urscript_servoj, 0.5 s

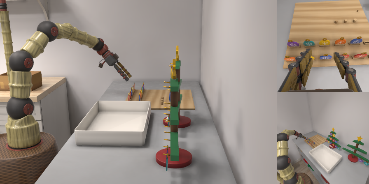R joints -47 10 34 68 -43 58 84, 625 407 976, 61 -19 -77, -29 -96 1, 56. Torso joints 17. Base. Camera 351 -1554 1410, 17 95 -26, 98 -18 -3
servoj([-0.8228, 0.1665, 0.5851, 1.1871, -0.7522, 1.0043, 1.4720])
rq_move(146)
set_torso([0.017])
set_base([0.000, 0.000, 0.0000])

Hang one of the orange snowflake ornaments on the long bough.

servoj([-0.9164, 0.4286, 0.4923, 0.9463, -0.7438, 1.1032, 1.4949])
